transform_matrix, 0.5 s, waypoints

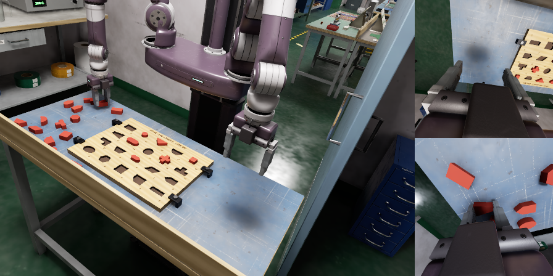R 191 -383 34, -1 0 -100, 98 -19 -1, 41. L 372 380 235, 1 0 -100, 0 -100 0, 94. Base. Camera 953 564 682, -74 -39 -55, -54 83 15
right matrix: 0.189 0.982 -0.009 0.191 0.982 -0.189 0.005 -0.383 0.003 -0.009 -1.000 0.034; gripper: 0.041
left matrix: 1.000 0.000 0.007 0.372 0.000 -1.000 0.002 0.380 0.007 -0.002 -1.000 0.235; gripper: 0.094
base: 0.000 0.000 0.000

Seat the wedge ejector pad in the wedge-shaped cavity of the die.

right matrix: 0.532 0.847 -0.008 0.219 0.847 -0.532 0.003 -0.326 -0.002 -0.009 -1.000 0.064; gripper: 0.032
